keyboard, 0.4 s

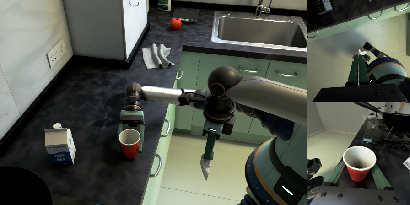R -83 740 650, -4 39 -92, -100 1 5, 63. L 142 563 479, -2 100 2, 38 -2 93, 2. Camera 782, 0 63 77, 100 0 0

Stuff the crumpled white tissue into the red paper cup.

R> r9 x3 L> x2
